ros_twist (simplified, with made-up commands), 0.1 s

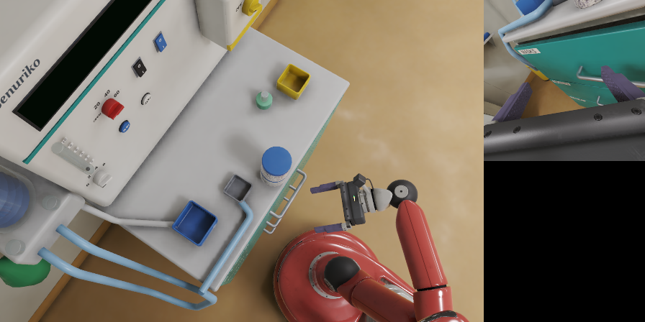R 251 -80 825, 71 60 -37, 52 -80 -29, 110. Camera 316 181 1917, 16 -23 -96, -84 -55 -1

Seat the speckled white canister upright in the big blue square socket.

twist: {linear: {x: -0.001, y: -0.001, z: 0.070}, angular: {x: 0.00, y: 0.00, z: 0.00}}
gripper: {position: 0.110}
